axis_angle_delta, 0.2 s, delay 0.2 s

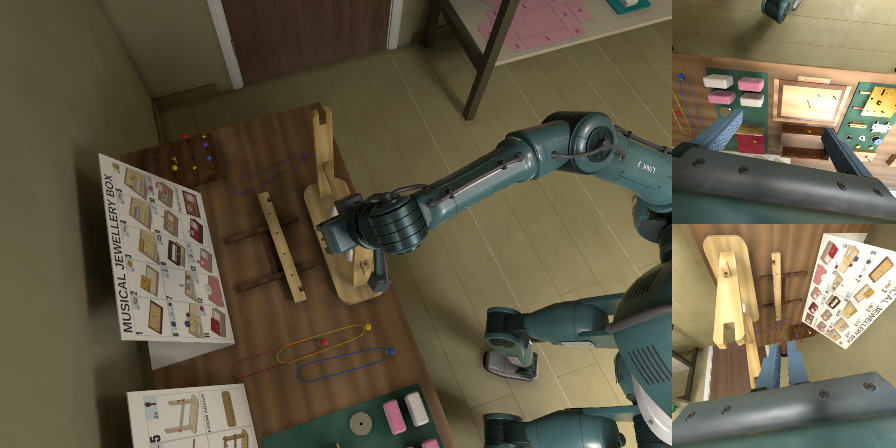R 651 -66 389, 49 -31 -82, 72 67 17, 11. L 328 325 244, 13 5 -99, -35 94 0, 110. Base. Camera 572 269 1097, 9 -43 -90, -98 -18 -2

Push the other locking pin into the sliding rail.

right position: 0.0 0.0 0.0; rotation: -0.04 0.97 -0.23 0.1; gripper: 0.0
left position: 0.1 0.0 0.0
base: -4.0 2.9 -1.4
